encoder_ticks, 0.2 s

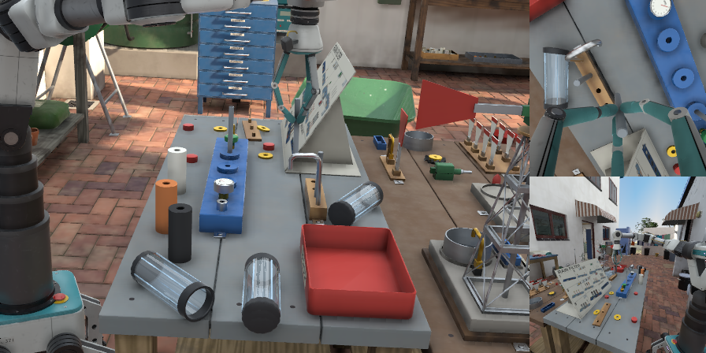R joints 127 63 -119 78 -77 93 91, 573 -438 188, 0 -1 -100, -17 99 -1, 6, tips 0 -6 198, 9 5 199, -10 6 199. Torso joints 279. Base. Camera -61 -1663 574, 39 85 -36, 92 -40 6
3498,2764,694,2930,1166,3103,3089,6,0,-6,198,9,5,199,-10,6,199,279,0,0,2048

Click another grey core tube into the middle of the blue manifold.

3559,2794,718,3044,1177,3169,3180,0,0,4,194,-6,-4,192,4,-2,192,279,0,0,2048
